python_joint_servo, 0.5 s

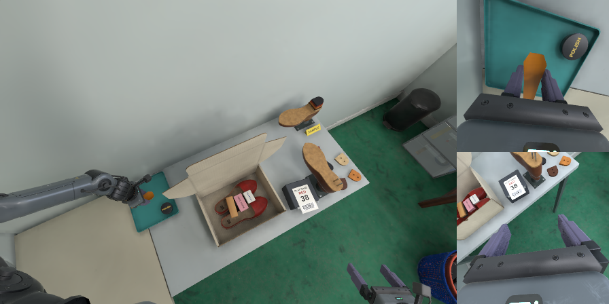R joints -19 100 -58 125 28 -12 -110, 290 -406 1078, 62 23 -75, 31 -95 -4, 94. L joints 2 66 -54 90 -34 -21 -130, 259 439 870, 7 -5 -100, -63 -78 -1, 37. Torso joints 681. Base. Head 20 66. Camera 216 20 1791, 38 14 -91, 34 -94 0
right.servo_j([-0.328, 1.753, -1.020, 2.184, 0.491, -0.216, -1.911])
right.gripper.move(0.094)
left.servo_j([0.043, 1.154, -0.947, 1.573, -0.597, -0.371, -2.261])
left.gripper.move(0.037)
torso.move(0.681)
base.move(0.000, 0.000, 0.000)
head.move(0.349, 1.150)

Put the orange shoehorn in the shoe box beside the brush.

right.servo_j([-0.328, 1.755, -1.020, 2.184, 0.492, -0.216, -1.911])
left.servo_j([-0.193, 1.216, -0.947, 1.995, -0.300, -0.694, -1.836])
left.gripper.move(0.035)
